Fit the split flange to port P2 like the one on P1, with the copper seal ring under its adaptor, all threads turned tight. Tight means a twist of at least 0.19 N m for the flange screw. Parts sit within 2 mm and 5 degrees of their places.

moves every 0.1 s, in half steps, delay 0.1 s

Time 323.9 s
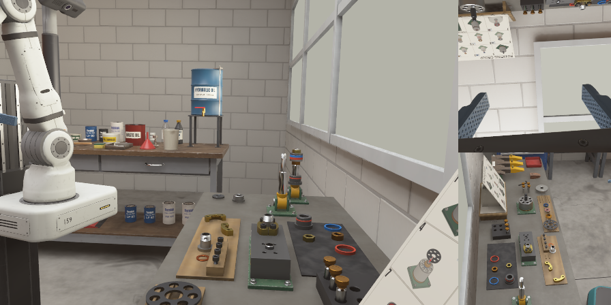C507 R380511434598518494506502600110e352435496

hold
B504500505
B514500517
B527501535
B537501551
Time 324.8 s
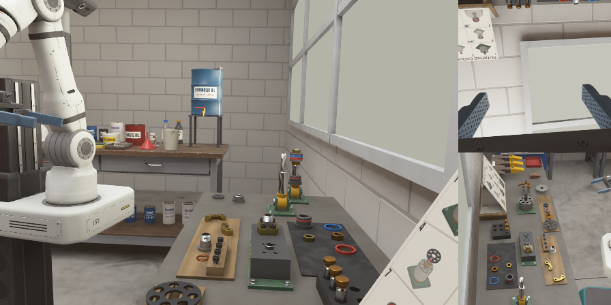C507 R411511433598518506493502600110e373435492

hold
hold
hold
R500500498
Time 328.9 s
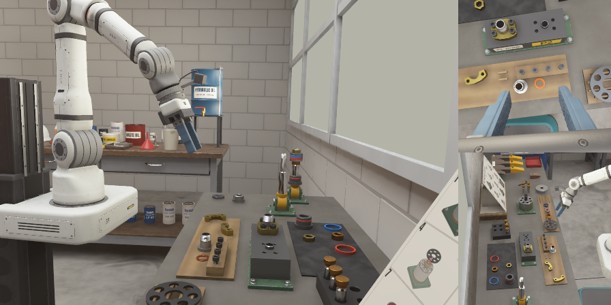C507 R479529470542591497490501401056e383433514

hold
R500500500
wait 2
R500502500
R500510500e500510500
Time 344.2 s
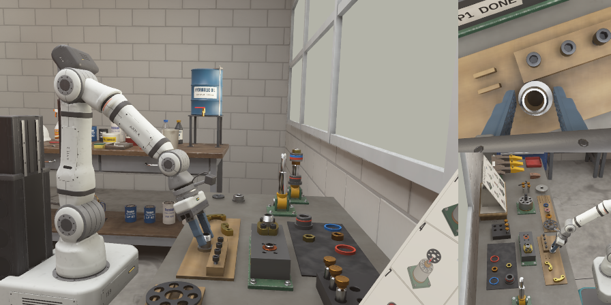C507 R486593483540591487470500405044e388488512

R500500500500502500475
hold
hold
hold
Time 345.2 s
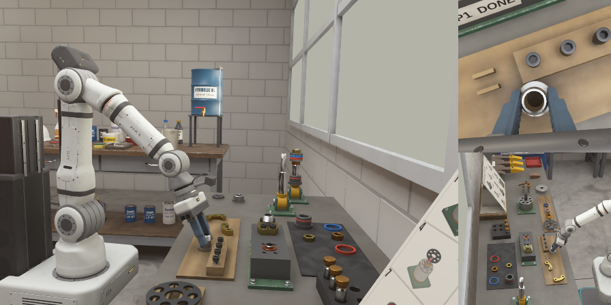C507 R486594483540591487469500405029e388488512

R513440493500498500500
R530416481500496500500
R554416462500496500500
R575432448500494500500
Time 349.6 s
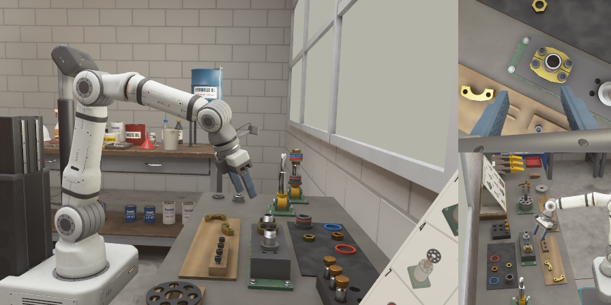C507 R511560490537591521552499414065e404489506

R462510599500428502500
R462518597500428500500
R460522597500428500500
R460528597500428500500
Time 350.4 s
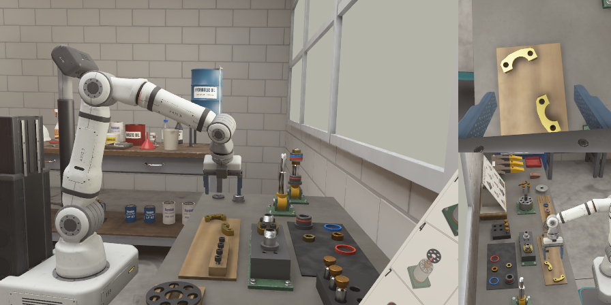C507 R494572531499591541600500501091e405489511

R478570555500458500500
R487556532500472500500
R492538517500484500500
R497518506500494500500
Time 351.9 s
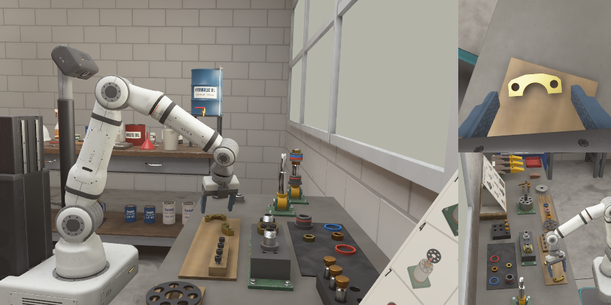C507 R489590543487591540595500531084e416492514

R497528512
R497518508
R498512504
R498506502
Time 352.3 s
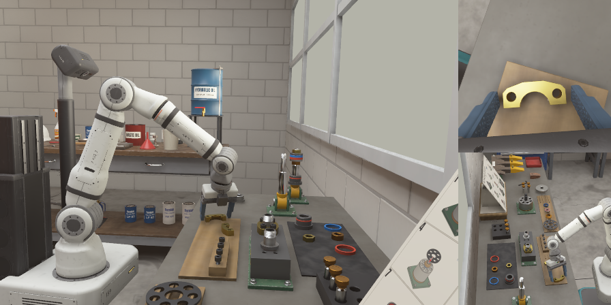C507 R489596545487591540595500531084e418493515

hold
hold
R500500500500502500476
hold
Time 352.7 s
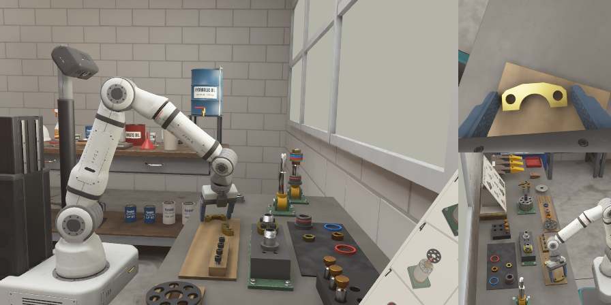C507 R489597546487591540595500531084e419493515

hold
hold
hold
hold
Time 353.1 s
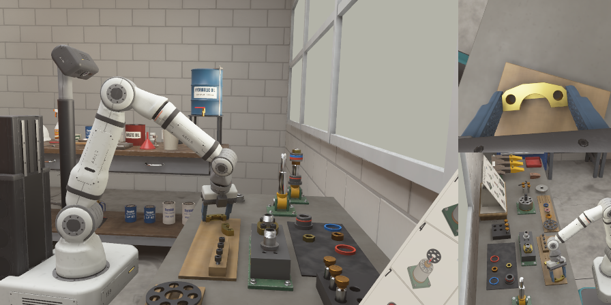C507 R489597546487591540595500531072e418493515

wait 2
R500486500
R502470498500502500500
R507438487500514500500
R515412470500528500500
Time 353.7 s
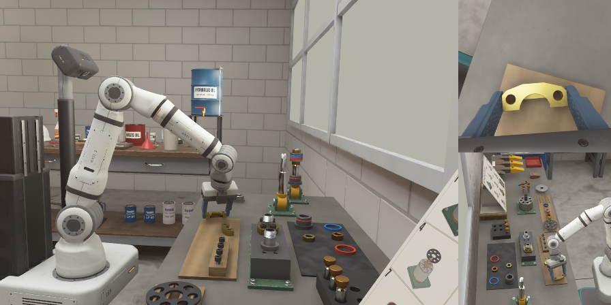C507 R489593545488591540596500529072e417492515

R528408445500540500500
R540420423502550500500
R548438408502560502500
R552450402500566500500
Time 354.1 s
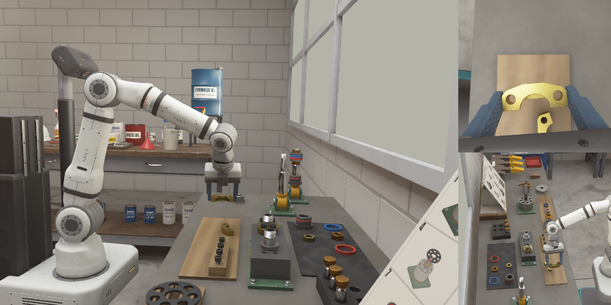C507 R496575533501591542600500497072e408490512

R554462400498568500500
R554470400498568500500
R552478400500568500500
R551484398500568500500
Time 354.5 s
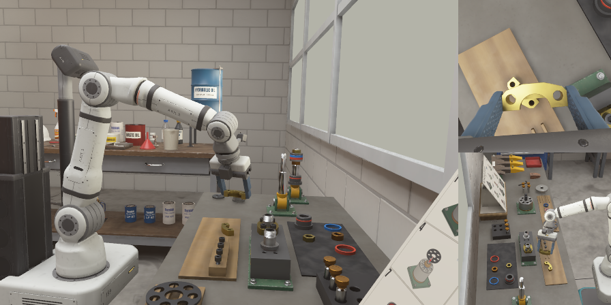C507 R507567512520591536587500450072e407490509

R551488396500568500500
R551492394498568500500
R551496390498568500500
R552500388500568500500
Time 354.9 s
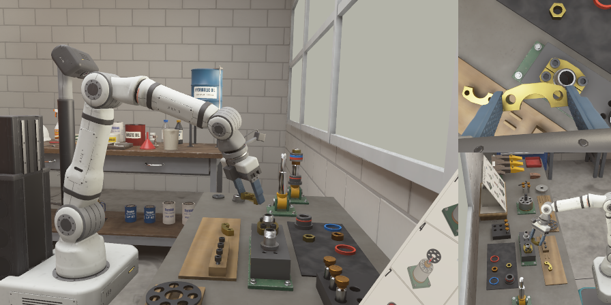C507 R518565490535591522552501415072e410491505

R552506384500564498500
R550516384498560500500
R545534391498552500500
R536552406498544500500
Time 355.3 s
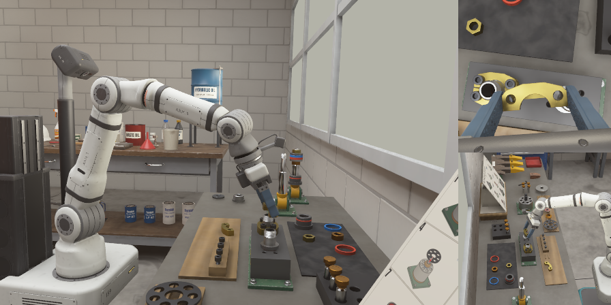C507 R529567466541591505510501400072e419494499

R518558442498526498500
R502552480
R494538501
R496526502500500500500
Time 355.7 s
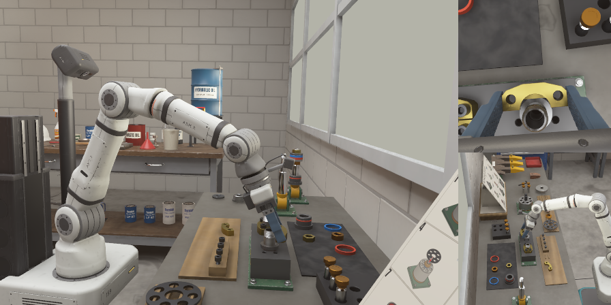C507 R532578455542591497494500400072e426497494

R498514502
R500506500
hold
hold
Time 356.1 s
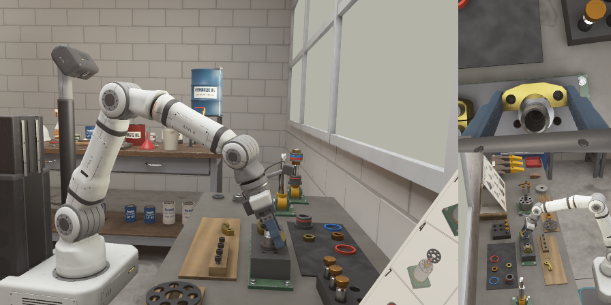C507 R531581455542591497494500400072e427498494

hold
R498502500
R496506500
R494510501
R492512501500502500500
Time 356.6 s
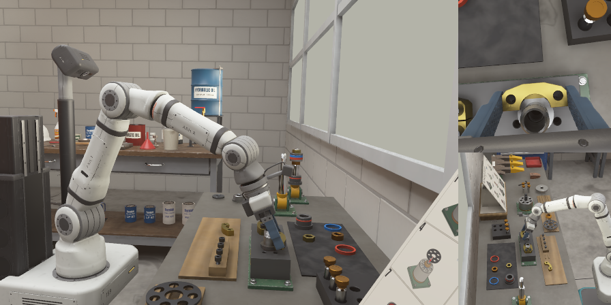C507 R531582455542591497494500400072e427498494

R490510501
R490506501
hold
R498500500
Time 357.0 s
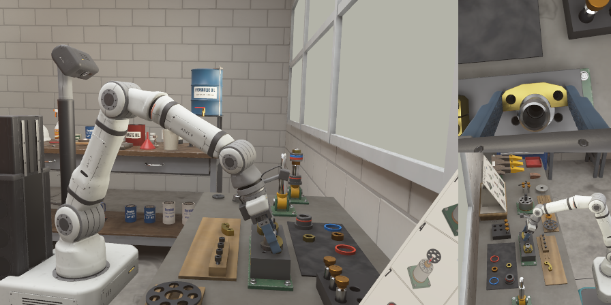C507 R529584456542591497493500400072e426497494

R500500500
hold
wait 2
R500500500500500500511
hold
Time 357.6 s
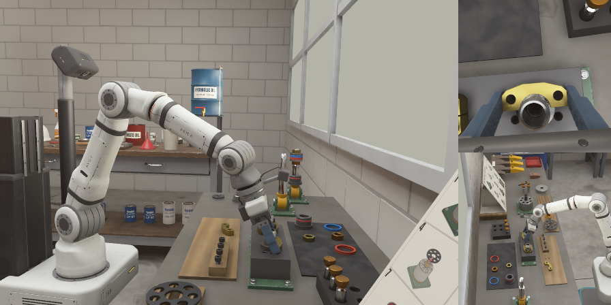C507 R529584456541591497493500400072e426497494

hold
hold
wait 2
R496488500
R492474503
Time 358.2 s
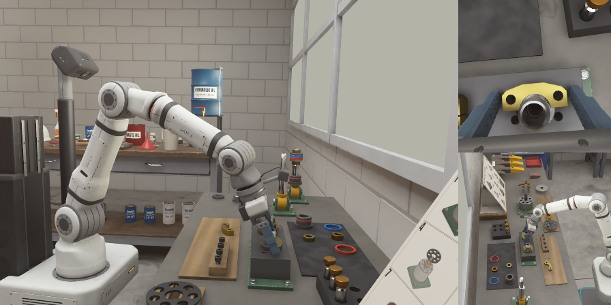C507 R529584456541591497493500400083e426497494

R482448516500496500500
R471434533500494500509
R456438559500490500500
R444456582500488500500
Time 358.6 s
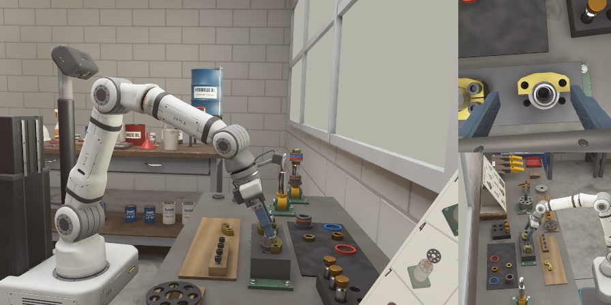C507 R524573460542591498496500400086e420494497

R440472595500486500500
R440484599500484500500
R442496601502484500500
R443504603502484500500
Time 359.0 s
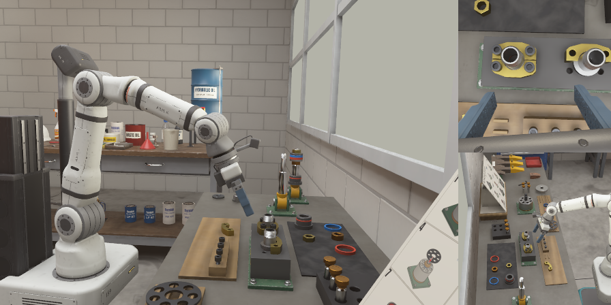C507 R512568480542591502507499400092e404489506

R445514603502482500500
R446522600500482500500
R452536598500484500500
R458546593502486500500
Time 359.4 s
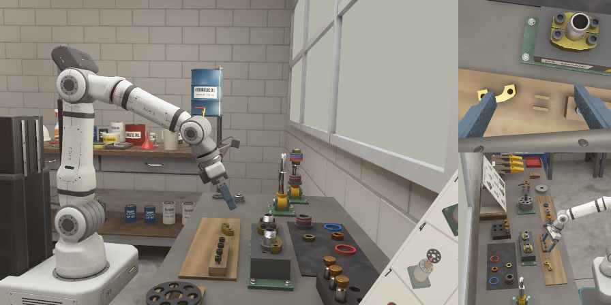C507 R500571501542590507518499402092e390488512

R472558575502488502500
R484560554502490502500
R495552531
R500534514500496500500
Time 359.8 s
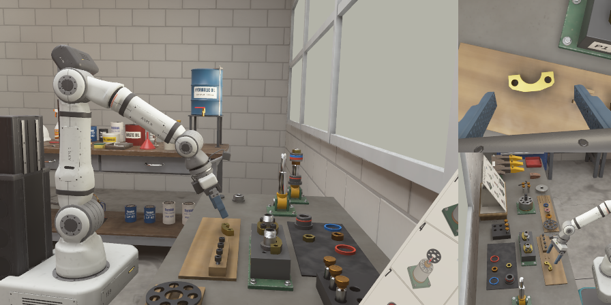C507 R495583516541591511526500403092e387488512

R502518504
R502508502
R500502500
R500500500
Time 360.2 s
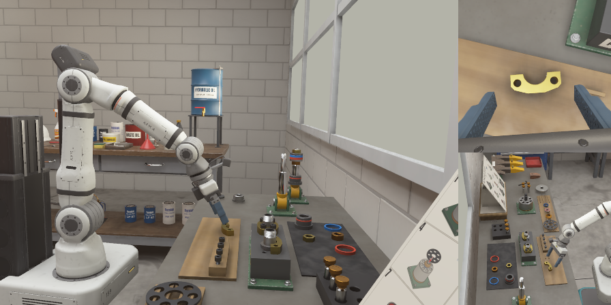C507 R495587517541591512527500404092e390488512

hold
hold
R504506500500500500492
R508514499
R514528500
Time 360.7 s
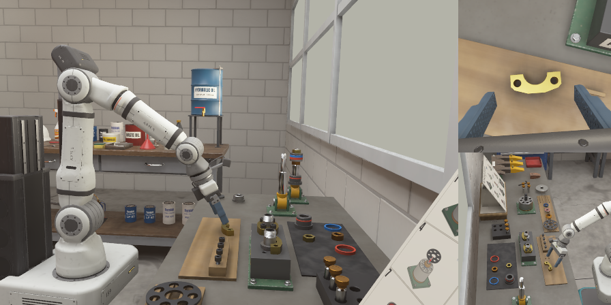C507 R495587517541591512527500404092e390488512

R518536502
R519536504
R515528504
R508518503
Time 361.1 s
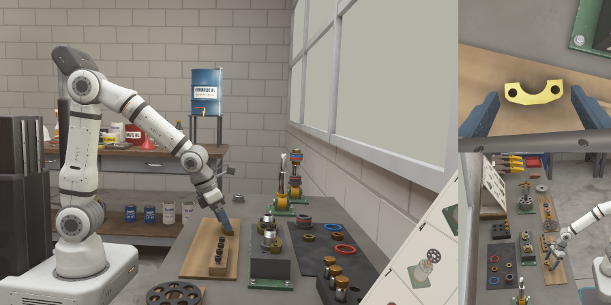C507 R499594517541591512527500404084e398488512

R506512501
hold
R502502500
R500500500500500500477
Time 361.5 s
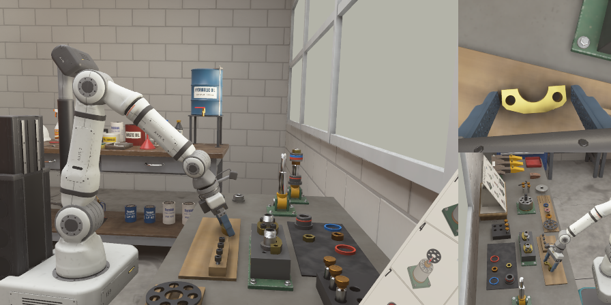C507 R500597518541591512527500404084e401489512

hold
hold
R500500500
hold
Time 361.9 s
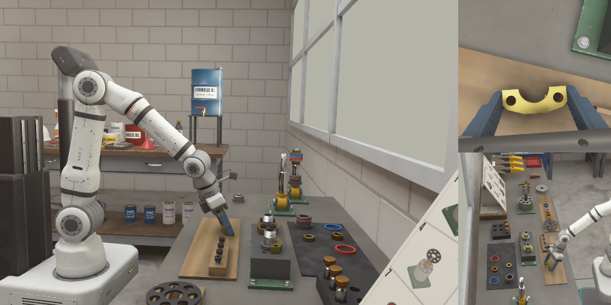C507 R500597518541591512527500404072e401489512

hold
R500488500
R500470498500502500500
R503438488500504500500
R509410471500508500500
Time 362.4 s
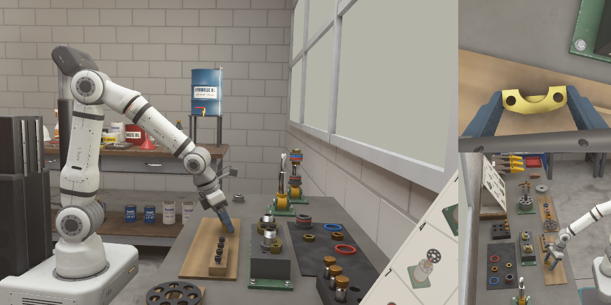C507 R500593517541591511527500404072e399488512

R516406442500512500500
R523418417500514500500
R530436400500518500500
R533450392500518498500
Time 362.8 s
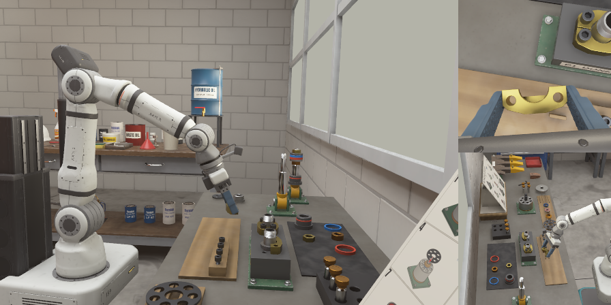C507 R504575504541591508518501402072e393488512

R536466385498520498500
R536476382498520500500
R538486381500518500500
R538496381500516500500
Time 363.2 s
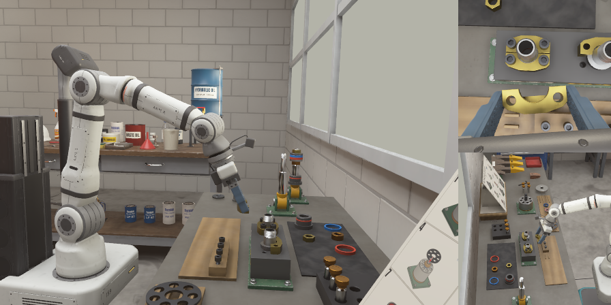C507 R512568480542591502504500400072e400489508

R538514385498516500500
R535532398498512500500
R525544437498508498500
R516548476
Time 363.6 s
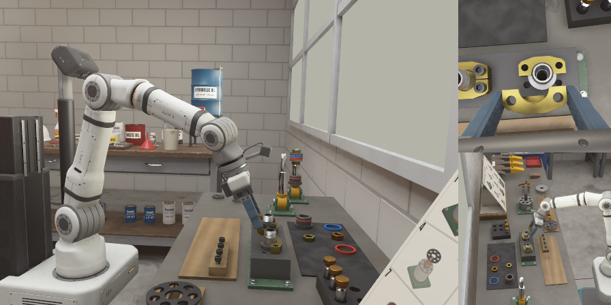C507 R520572457542591498495500400072e413492500

R506536499
R504524502
R502512500
hold
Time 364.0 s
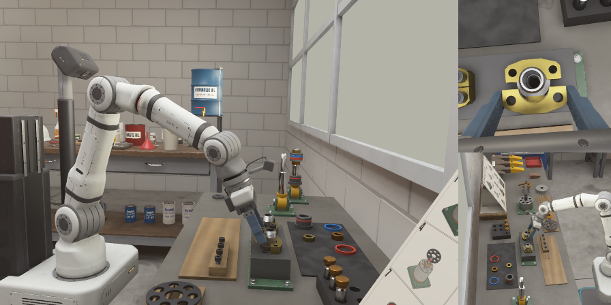C507 R521579456543590497493500400072e417494497

R498502500
hold
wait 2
R500500500
R502504500
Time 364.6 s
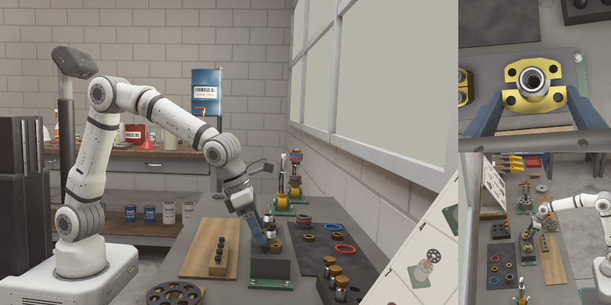C507 R521580456543590497494500400072e418494497

R502510500
R502516502
R504514502
R508510499
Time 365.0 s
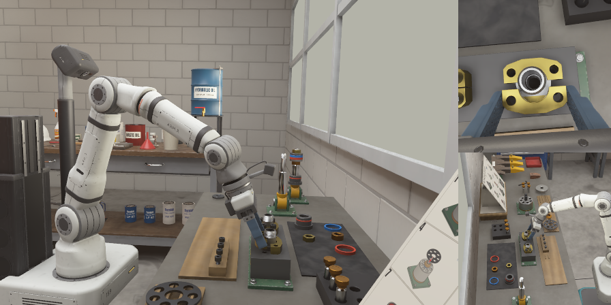C507 R521582456543590497494500400072e419494497

R508506499
R506504499
R504502500
hold
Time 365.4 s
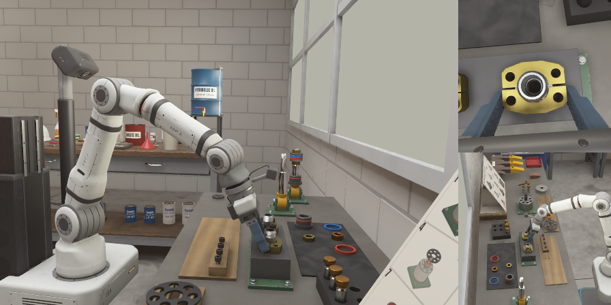C507 R523584456543590497494500400072e420495496

R500500500
R498500500
hold
hold
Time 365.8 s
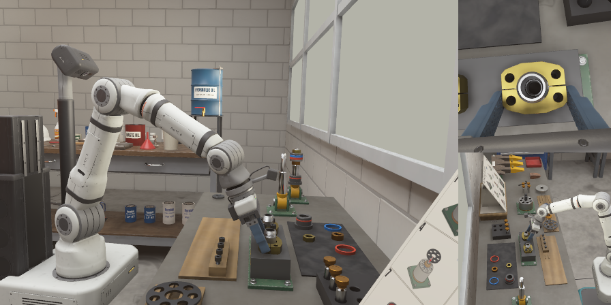C507 R523584456543590497494500400072e421495496

hold
R500500500500500500511
hold
hold
hold
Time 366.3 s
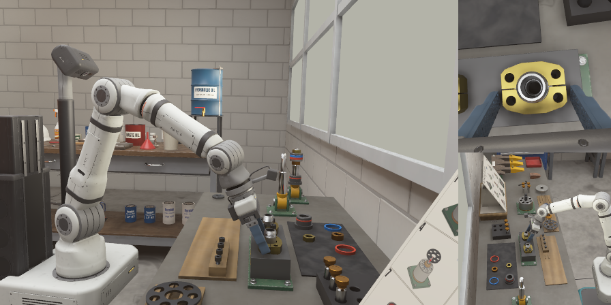C507 R523584456543590497494500400083e421495496

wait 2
R498488500
R492474501500502502500
R478460500501516508500
R462456500503534514460
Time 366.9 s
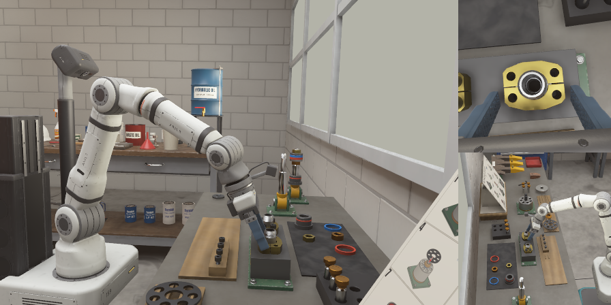C507 R522581456542591496492500400083e420495496

R450468501506548519460
R444484502509556523460
R444498502511560525460
R444504502513560523462
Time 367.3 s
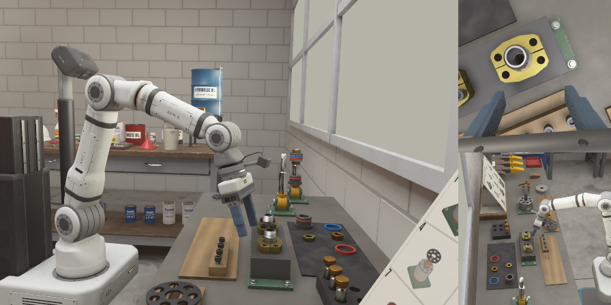C507 R511575456525596489457500410065e415493500

R444512504516560520500
R448518506518558520500
R456526507518552516500
R466530506515544512500
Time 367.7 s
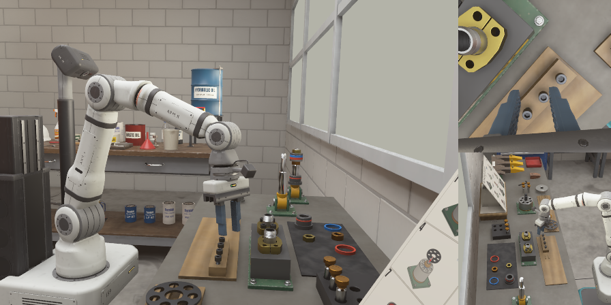C507 R500578457506600493424500436031e415493499

R476528505511532509500
R488524503507520505500
R496514502504510502500
R500506500
